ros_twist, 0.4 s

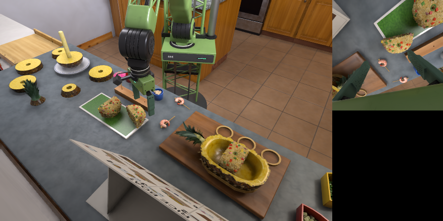R 837 -98 122, 0 0 -100, -76 -65 0, 103. Base. Camera 1417 64 650, -72 -9 -69, -12 99 -1

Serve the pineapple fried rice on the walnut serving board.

twist: {linear: {x: -0.043, y: -0.079, z: -0.035}, angular: {x: 0.00, y: -0.01, z: -0.05}}
gripper: {position: 0.103}
cmd_vel: {linear: {x: 0.000, y: 0.000}, angular: {z: 0.000}}
